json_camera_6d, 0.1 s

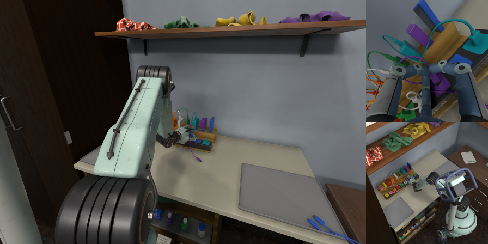R 50 71 1019, 54 -4 84, 3 100 3, 1, tips 0 -2 134, 13 5 133, -9 3 132. Base. Camera 551, 0 -92 -40
{"arm": {"position": [0.050, 0.071, 1.019], "rotation": [0.842, -0.015, -0.539, 0.034, 0.999, 0.026], "gripper": 0.001, "thumb": [0.000, -0.002, 0.134], "index": [0.013, 0.005, 0.133], "middle": [-0.009, 0.003, 0.132]}, "base": [0.000, 0.000, 0.000]}

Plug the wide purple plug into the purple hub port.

{"arm": {"position": [0.050, 0.070, 1.019], "rotation": [0.843, -0.017, -0.538, 0.034, 0.999, 0.022], "gripper": 0.000, "thumb": [0.000, 0.006, 0.127], "index": [0.000, 0.000, 0.125], "middle": [0.000, 0.000, 0.126]}, "base": [0.000, 0.000, 0.000]}
